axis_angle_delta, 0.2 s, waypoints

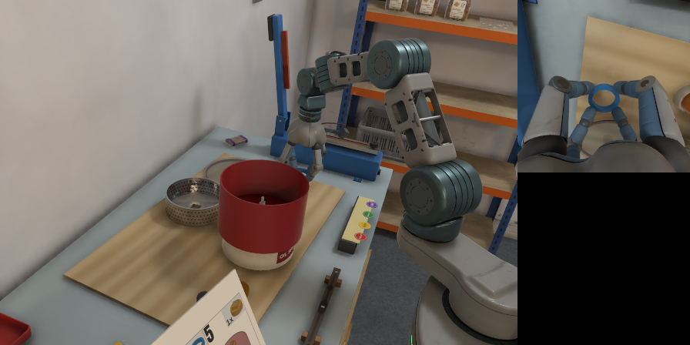R 528 -387 60, 0 0 -100, 61 79 0, 49, tips 0 -34 157, 35 0 157, 0 34 157, -34 0 157. Base. Camera 272 756 695, 28 -83 -49, -93 -36 9

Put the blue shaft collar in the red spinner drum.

position: 0.1 1.6 5.2; rotation: 0.50 -0.06 0.86 0.2; gripper: 3.5; thumb: 0.0 1.2 -0.4; index: -1.8 0.0 -0.6; middle: 0.0 -1.8 -0.7; ring: 1.7 0.0 -0.6
base: 0.0 0.0 0.0
